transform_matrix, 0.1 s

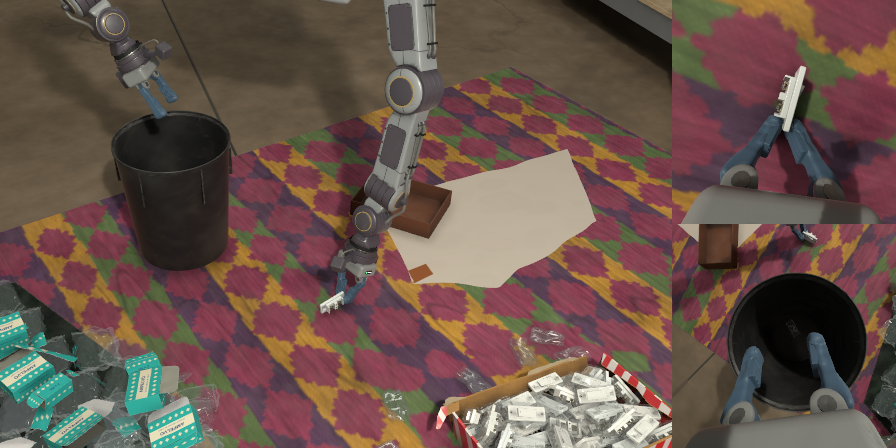R 194 -187 355, -8 50 -86, 99 16 0, 50. L 248 218 21, 31 -19 -93, -51 -86 0, 4. Base. Camera 1334 553 1090, -75 -25 -61, -33 94 2
right matrix: -0.143 0.987 -0.079 0.194 0.853 0.164 0.496 -0.187 0.502 0.003 -0.865 0.355; gripper: 0.050
left matrix: 0.802 -0.509 0.313 0.248 -0.474 -0.861 -0.186 0.218 0.364 0.000 -0.931 0.021; gripper: 0.004
base: 0.000 0.000 0.000

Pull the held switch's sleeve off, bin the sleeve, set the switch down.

right matrix: -0.143 0.986 -0.079 0.195 0.853 0.164 0.496 -0.187 0.502 0.004 -0.865 0.355
left gripper: 0.022
